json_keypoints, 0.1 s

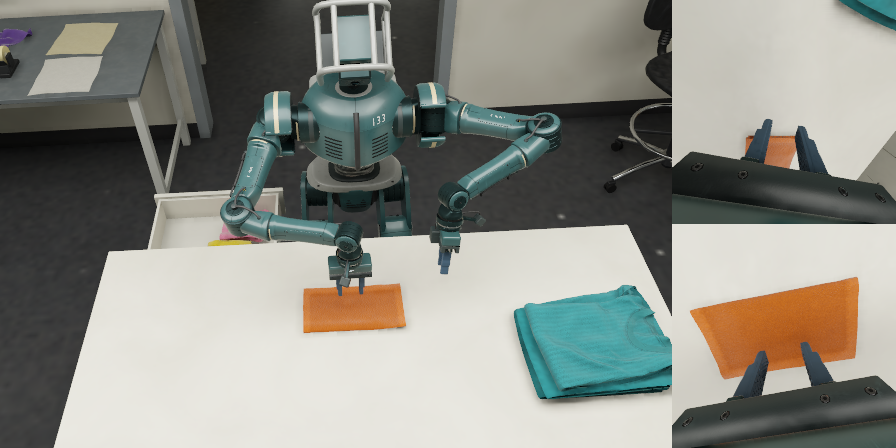R 445 -42 884, 0 -1 -100, 3 -100 1, 46. L 417 210 930, 27 -9 -96, 96 -2 27, 33. Base. Camera 1572 -74 2281, -70 0 -71, 4 100 -4
{"right": {"points": [444.9, -40.9, 1003.7, 444.0, -8.8, 883.4, 446.2, -74.7, 883.9]}, "left": {"points": [385.4, 221.0, 1044.9, 442.7, 209.7, 936.8, 391.8, 210.7, 922.6]}, "base": [0.0, 0.0, 0.000]}

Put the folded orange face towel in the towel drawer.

{"right": {"points": [447.1, -34.9, 1001.6, 446.6, -2.1, 881.4, 445.9, -69.4, 881.9]}, "left": {"points": [386.2, 224.4, 1047.2, 442.9, 213.7, 938.7, 391.8, 214.6, 924.8]}, "base": [-0.1, 0.0, 0.000]}
